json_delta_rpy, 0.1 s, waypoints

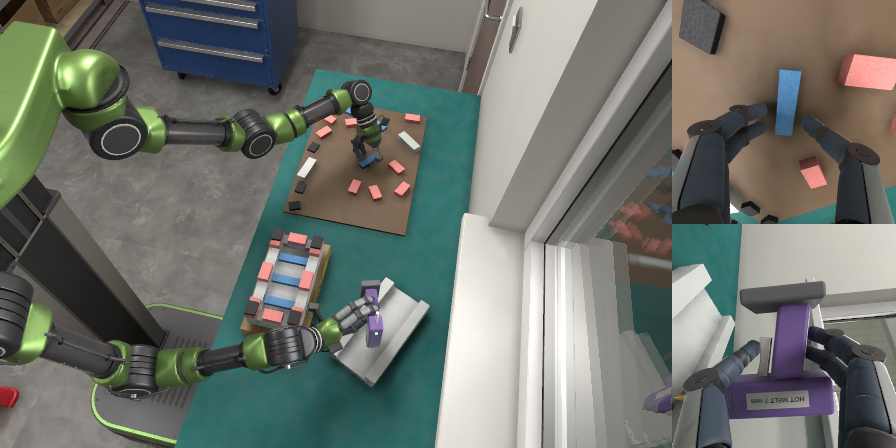R 687 81 175, 73 68 0, 0 0 100, 48, tips 0 -34 146, 12 32 147, -12 28 146. L 573 658 38, 0 -1 -100, 79 -61 0, 38, tips 0 28 145, 12 -27 146, -12 -27 146. Base. Camera 709 -402 1302, -12 53 -84, 97 23 1

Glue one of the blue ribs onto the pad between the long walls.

{"right": {"position": {"x": -0.3, "y": 0.0, "z": 0.1}, "rotation": {"roll": -0.3, "pitch": 0.3, "yaw": 0.3}, "grip": 0.25, "thumb": {"thumb_x": 0.0, "thumb_y": 7.4, "thumb_z": -1.3}, "index": {"index_x": 0.0, "index_y": -2.9, "index_z": -0.7}, "middle": {"middle_x": 0.0, "middle_y": -2.5, "middle_z": -0.5}}, "left": {"position": {"x": -0.4, "y": -0.7, "z": -1.0}, "rotation": {"roll": -0.1, "pitch": -0.3, "yaw": -0.1}, "grip": 0.28, "thumb": {"thumb_x": 0.0, "thumb_y": -3.9, "thumb_z": 0.0}, "index": {"index_x": 0.0, "index_y": 3.5, "index_z": 0.0}, "middle": {"middle_x": 0.0, "middle_y": 4.0, "middle_z": 0.0}}, "base": {"forward": 0.2, "left": -0.9, "turn_left": 0.0}}
